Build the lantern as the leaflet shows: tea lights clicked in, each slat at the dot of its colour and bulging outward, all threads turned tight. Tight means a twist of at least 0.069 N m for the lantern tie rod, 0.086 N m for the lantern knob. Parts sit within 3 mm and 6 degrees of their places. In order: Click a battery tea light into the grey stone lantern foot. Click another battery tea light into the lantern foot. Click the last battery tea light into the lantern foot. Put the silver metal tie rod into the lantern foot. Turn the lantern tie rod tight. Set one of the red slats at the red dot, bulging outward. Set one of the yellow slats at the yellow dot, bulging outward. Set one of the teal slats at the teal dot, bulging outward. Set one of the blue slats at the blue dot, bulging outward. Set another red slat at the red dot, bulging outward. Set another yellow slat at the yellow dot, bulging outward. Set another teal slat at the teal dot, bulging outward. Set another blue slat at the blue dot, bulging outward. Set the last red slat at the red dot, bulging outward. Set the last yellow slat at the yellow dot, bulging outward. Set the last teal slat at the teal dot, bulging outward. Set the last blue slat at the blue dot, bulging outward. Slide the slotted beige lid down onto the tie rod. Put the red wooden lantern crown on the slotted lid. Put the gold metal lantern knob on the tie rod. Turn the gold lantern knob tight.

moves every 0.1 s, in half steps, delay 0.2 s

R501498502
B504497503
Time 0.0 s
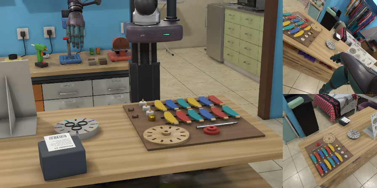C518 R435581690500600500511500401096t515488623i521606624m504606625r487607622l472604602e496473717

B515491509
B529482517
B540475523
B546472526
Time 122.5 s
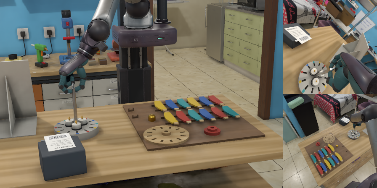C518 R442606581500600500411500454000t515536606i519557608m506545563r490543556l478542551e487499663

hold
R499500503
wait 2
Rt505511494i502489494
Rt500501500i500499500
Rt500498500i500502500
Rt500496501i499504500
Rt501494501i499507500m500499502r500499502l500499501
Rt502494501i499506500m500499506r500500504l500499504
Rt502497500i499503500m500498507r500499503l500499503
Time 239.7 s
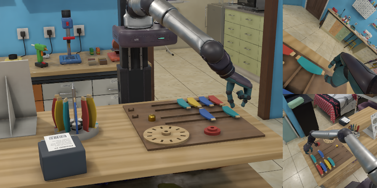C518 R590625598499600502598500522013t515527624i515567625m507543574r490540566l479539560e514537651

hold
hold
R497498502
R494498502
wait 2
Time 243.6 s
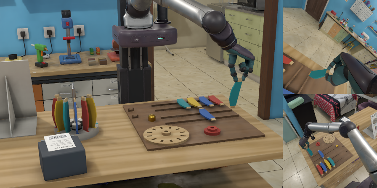C518 R591600598500600502598500522005t515531624i516559625m507544571r490541563l479539557e512521653

R471492499498516501500t501506499i501495499m500500498r500500499l500501498
R444488497496536500500i501494498m500500497r500500497
R414484495495556503500t501507498i501493498m500500497l501501498
R401484496493568504500m500500497r500500497l500501498
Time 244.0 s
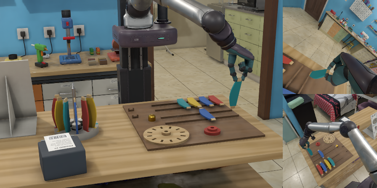C518 R589599597499600501598501519005t515532624i516559626m507544570r490541562l479540556e512521654

R396488497493574507500t501507498m500500497r500501498l500501498
R396490497495578510500l500500498
R395492495496580512500
R396492492498580515500m500501499r499501499l500500499
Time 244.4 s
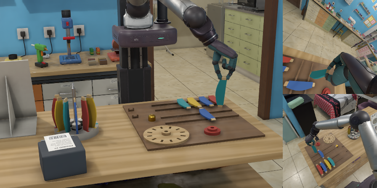C518 R574597596496600498598503482004t515532624i516559625m507544566r490541559l478541554e500506659

R396492492501580516500
R398490491501580516500
R398490491502580515500
R396490490502578515500
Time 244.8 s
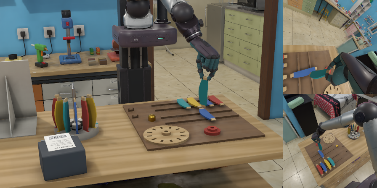C518 R557597595488599501581510442005t515532624i516559625m507545565r490542558l478541552e501492668

R396488490504578514500
R396488490504578514500
R395488491505580511500
R395490491502580511500
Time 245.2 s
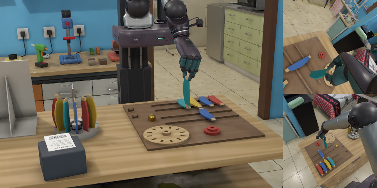C518 R541596593483598510548517414005t515532624i516559625m507545565r489542558l478541552e512485676

R393492492501580509500
R394492493499578510500
R396492492498578511500
R396490492496576512500
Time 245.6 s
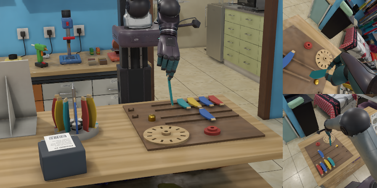C518 R524594591485597518505519402005t515532624i516559625m507545565r489542558l478541552e523484679

R396492492494576513500
R394490493494576513500
R394492493492576514500
R394492493492576514500
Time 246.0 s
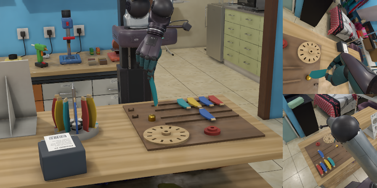C518 R506593590489597522458515410005t515532624i516559625m507545565r489542558l478541552e534491678

R396494492494576516500
R394494493496576517500
R393496492498576515500
R392500490501574513500
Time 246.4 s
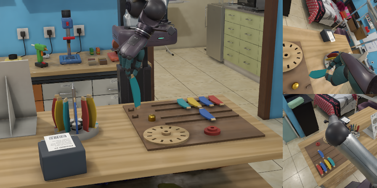C518 R489592588491597523424508435005t515532624i516559625m507545565r489542558l478541552e538500673

R384506488503570512500
R375516486504564510500
R377526485503546508500
R388532488
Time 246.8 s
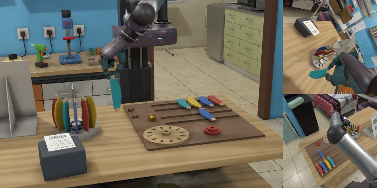C518 R474592586493596526406502466005t515532624i516559625m507545565r489542558l478541552e534510665

R424524491
R458514498
hold
R497500502
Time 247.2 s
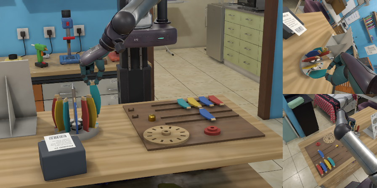C518 R458596584495596528402500481005t515532624i516559625m507545565r489542558l478541552e522520656

hold
hold
R499514498500498504500
R500528496503496508500
R500530496503496508500
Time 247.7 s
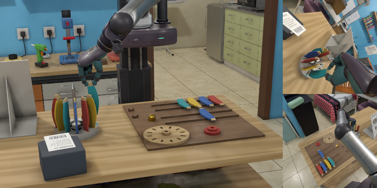C518 R457597584495596528402500480005t515532624i516559625m507545565r489542558l478541552e521521655

hold
hold
hold
hold
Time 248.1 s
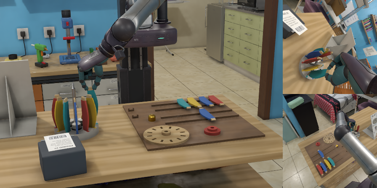C518 R457601583490595529402497479005t515532624i516559625m507545565r489542558l478541552e521524655

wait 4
R499500503
R501502502501500502500
R501504502
R501506502
R499508503
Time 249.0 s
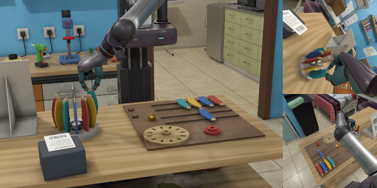C518 R457601583490595529402497479005t515532624i516559625m507545565r489542558l478541552e521525655

R499512503
R499514503
R499516503
R499514503
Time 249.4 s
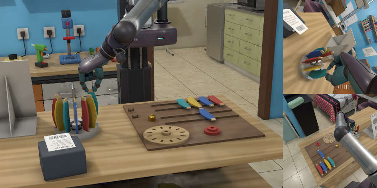C518 R457603583490595529402496479005t515532624i516559625m507545565r489542558l478541552e522526654

R499514503
R499512503
hold
hold
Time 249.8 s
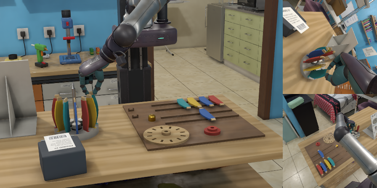C518 R457605583490595529402496479005t515532624i516559625m507545565r489542558l478541552e522527654

R499498503
hold
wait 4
Rt501504499i501495499
Rt500501500i500499500
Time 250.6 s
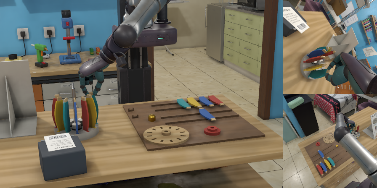C518 R457605583490595529402496479006t515532624i516560626m507545565r489542558l478541552e522527654

Rt500498500i500501500
Rt500496500i500503500
Rt500494500i499507500m500500501r500500501l500500501
Rt500495500i499507499m500501503r500499504l501499504
Rt500498500m499499506l500499503
Ri500502500m499499506r500501503l500500503
Rm500499503r500500502l500500502
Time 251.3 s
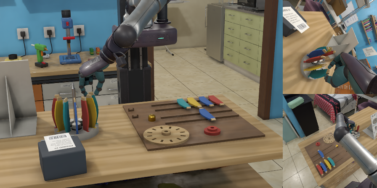C518 R457605583490595529402496479015t515526624i515566625m507545567r490542560l478540555e522527654

Rm500500502r500500502
Rm500500502l500500501
R499494503r500500502l500500501
R504488502500496500500m500500502
R517470504499486498500r500499501
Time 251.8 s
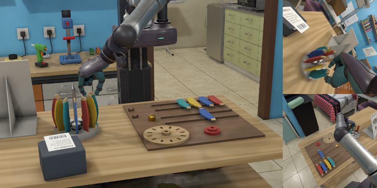C518 R457605583490595529402496479015t515526624i515568626m506544572r490542563l478540558e522527654

R536458505498474497500r500499501
R559464508497456495500l501499501
R577482510497442492500r500499501
R587500511498432489500
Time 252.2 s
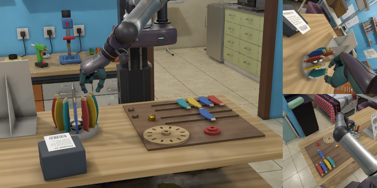C518 R460601583488595528404497471015t515526624i515568626m506544574r490541565l478540558e526520657

R592512511499428487500
R590516512500426486500
R589518510502426485500
R589518510504428483500
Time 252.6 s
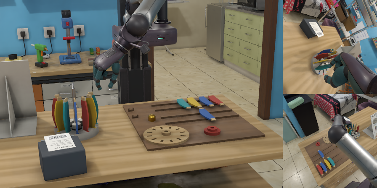C518 R472601584485596523418501443015t515526624i515568626m506544574r490540566l478539559e533511664

R590518507506428484500
R588518508508428486500
R588518508509428487500
R589518510509428487500
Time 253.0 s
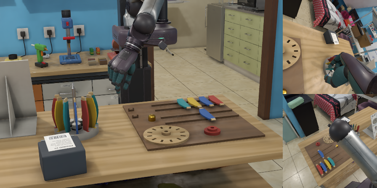C518 R488604585485597519452509413015t515526624i515568626m506544574r490540566l478539559e529498670

R591518509509426487500
R591518509507426489500
R588518508505424490500
R588516508502424492500
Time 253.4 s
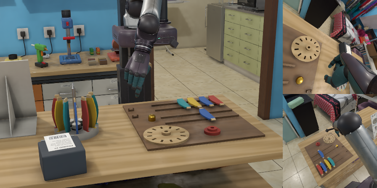C518 R501607587483597518486516402015t515526624i515568626m506544574r490540566l478539559e521493670

R588516508501424490500
R589518510498424489500
R587518511497424488500
R586518509496424486500
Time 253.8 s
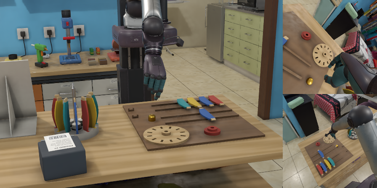C518 R515610588481597513528518406015t515526624i515568626m506544574r490540566l478539559e507492668

R586518509498424485500
R586518509497424483500
R585518508498424482500
R584518509500424481500
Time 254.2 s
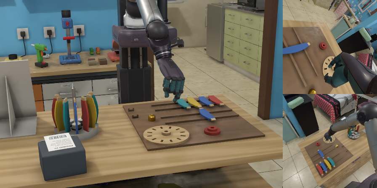C518 R530614589483599504565514425015t515526624i515568626m506544574r490540566l478539559e492497664

R584518509501424483500
R584520509504424483500
R585520508506424487500
R585522508507424489500
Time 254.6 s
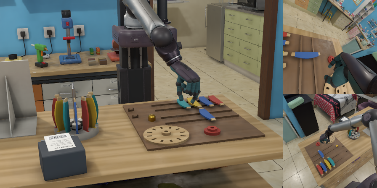C518 R544617590492600498591507459015t515526624i515568626m506544574r490540566l478539559e480512658

R585526508507428493500
R578536507506436494500
R564540507505450497500
R540532508503468498500
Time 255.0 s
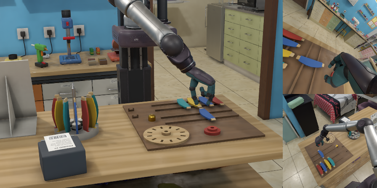C518 R558620591498600500600502499015t515526624i515568626m506544574r490540566l478539559e483529652

hold
hold
hold
hold
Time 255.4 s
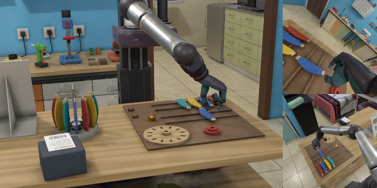C518 R566625592500600502598500522015t515526624i515568626m506544574r490540566l478539559e494540649

R500524500
R500548500
R500562500
R499556503
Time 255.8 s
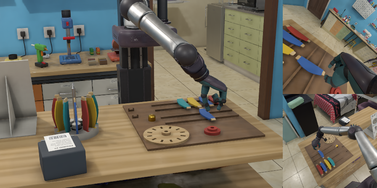C518 R567627592500600502597500522015t515526624i515568626m506544574r490540566l478539559e495543649

R499536503500500500500
hold
hold
R498500501
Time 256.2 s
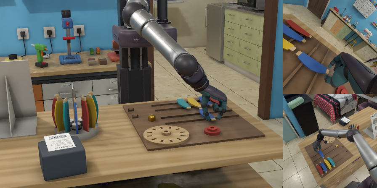C518 R567635592500600502597500522015t515526624i515568626m506544574r490540566l478539559e496547649

hold
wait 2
Rt500504501i500495500
hold
Rt500504500i500494500
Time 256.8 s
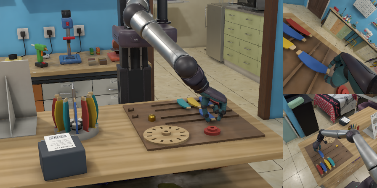C518 R567636592500600502597500522014t515526624i515568626m506544574r490540566l478539559e497548649

Rt500505500i500494500
Rt500506500i501494500
Ri501494500
Rt501503499i501496499
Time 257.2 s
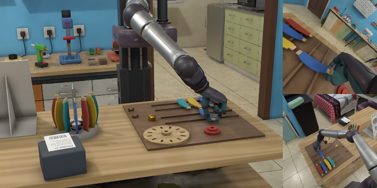C518 R567636592500600502597500522007t515531625i515561626m506544574r490540566l478539559e497548649

Rt500503498m500500498r500500498l500500499
R499490503l500500498
R499476503t500503499m500500497r500500497
R498446501
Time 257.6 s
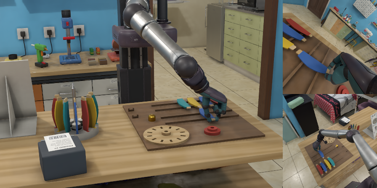C518 R567636592500600502597500522005t515532625i516559626m506544574r490540566l478539559e497548649

R497414502
R498380501
R499356503
R499350503
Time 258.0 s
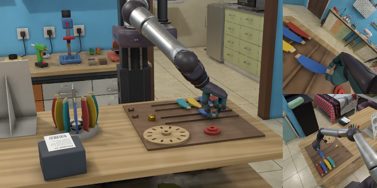C518 R567628592500600502598500522005t515531624i516559626m506544571r490540563l478539557e495540649

R497362502
R497396502
R499438503
R499472503
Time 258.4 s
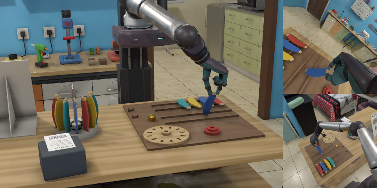C518 R567605592500600502598500522005t515531624i516559626m506544571r490540563l478539557e493526651

hold
hold
hold
R473490505497516499500t501505499i500496499m500500499r500501499l501500499
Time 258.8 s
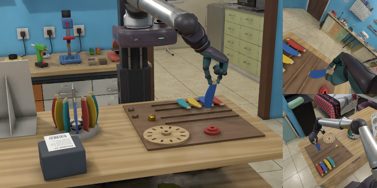C518 R567600592500600502597500522005t515531624i516559626m506544571r490540563l478539557e493525652

R446486508496534500500t502508498i501493498m500500498r500501498l501501498
R417482510493554500500m500500497r500500497l501501498
R403484514492566498500t501509498i501492498m500500497r500500497l500501498e398416555
R398488515490574499500i501492497m500500497l500500498e410410564
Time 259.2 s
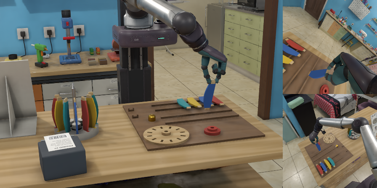C518 R564599592500600501599500516005t515532624i516559626m506544570r490541562l479540556e489522653

R396490516491576501500m500500497r500501498l500501498e431408567
R398490515490576504500
R398490515490576504500
R398490515492576505500t501508498i501492498r500501499l500500499
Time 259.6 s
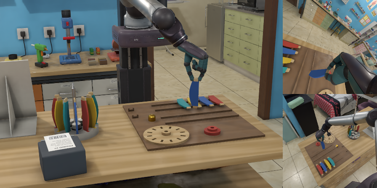C518 R547597594499600496596500473004t516532625i516559625m507544566r490541559l478541553e472503665

R398492515492576505500
R399492512493576507500
R400492511493576507500
R399490512494576509500
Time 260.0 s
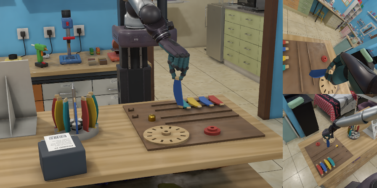C518 R530596595494600493577500436004t516532625i516559626m507544565r490542558l478541552e475488675

R399488512495576510500
R398486510496578512500
R399486509496578512500
R398486507496578512500
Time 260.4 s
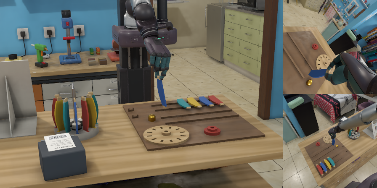C518 R514595597487599494544501410004t516532625i516559626m507544565r490542558l478541552e494478682

R398486507497576514500
R398486507499576513500
R400486506501576513500
R400486506501576513500
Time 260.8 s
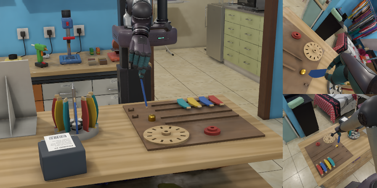C518 R497594598480598500502501400004t516532625i516559626m507544565r490542558l478541552e518478684

R401488504503576512500
R400490502503576512500
R398496496505574511500
R391506484506570510500
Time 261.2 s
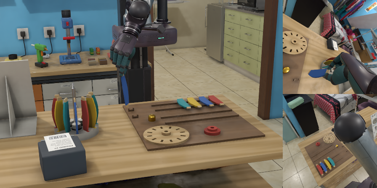C518 R481592599477597510461500408004t516532625i516559626m507544565r490542558l478541552e536489681

R385516471508564509500t499508498
R391526458506544506500
R406530453
R438524466501510502500
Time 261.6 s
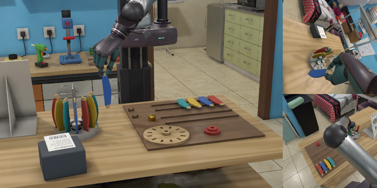C518 R464593596478595522430500429004t515532625i516559626m507544565r490542558l478541552e538505669

R467514481
hold
Rt502508498
hold
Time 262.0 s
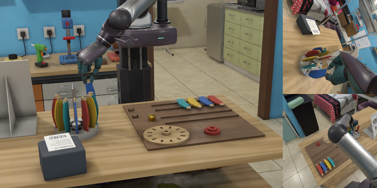C518 R454597591479595524425500434004t514532625i516559626m507544565r490542558l478541552e532511664

hold
R499516498499500506500
R501530494498500508500
R502530496498500508500
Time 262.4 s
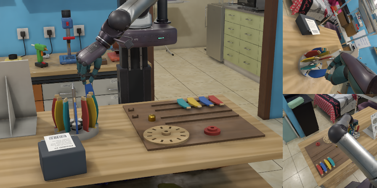C518 R454597590479595524425500434004t515532625i516559626m507544565r490542558l478541552e532511663

R501518497
hold
hold
hold
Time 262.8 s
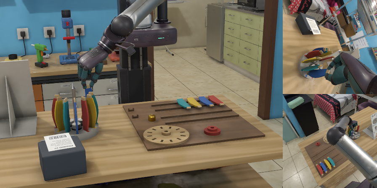C518 R454601589475594524425497434004t515532625i516559626m507544565r490542558l478541552e534515662

hold
R499500503503500501500
R499500503504498500500
hold
hold
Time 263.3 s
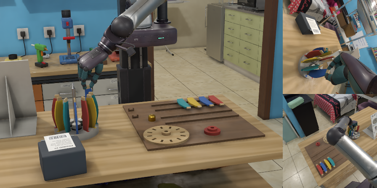C518 R454601589475594524425497434004t515532625i516559626m507544565r490542558l478541552e534516662

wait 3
R498500501500498500500
R498502501
R497506502
R498508504
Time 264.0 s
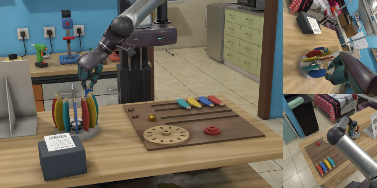C518 R454601589475594525425498433004t515532625i516559626m507544565r490542558l478541552e534516662

R498512504
R499514503
R499514503
R498514501
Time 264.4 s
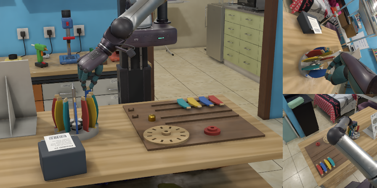C518 R454603590475593525426498433004t515532625i516559626m507544565r490542558l478541552e534517662

R498514501
R498512501
hold
R499498503
